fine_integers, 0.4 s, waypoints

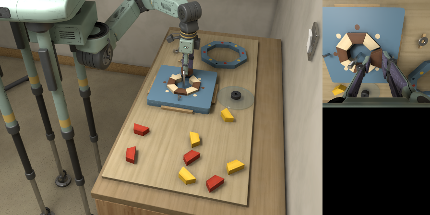R 588 59 952, 0 -1 -100, 13 99 -1, 29. Base. Camera 616 -1156 1771, -8 76 -65, 99 11 0
58796,5912,95194,2058,31328,-92,2852,0,0,0

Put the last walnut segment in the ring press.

58767,5923,94862,2068,31324,-91,1881,-16,3,0
